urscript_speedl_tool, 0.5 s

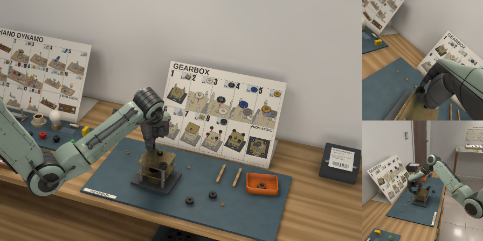R -54 965 1398, -1 100 2, 22 -1 98, 8, tips 18 37 148, 21 76 150, 8 52 83, -13 48 73. Camera 1944, 2 53 85, 100 -4 0

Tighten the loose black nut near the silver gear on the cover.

speedl(in_tool([0.000, -0.001, -0.002, 0.00, -0.03, 1.36]), a=5)
rq_move(255)
set_thumb([0.000, 0.000, 0.000])
set_index([0.000, 0.000, 0.000])
set_middle([0.000, 0.002, -0.011])
set_ring([0.000, 0.004, -0.008])
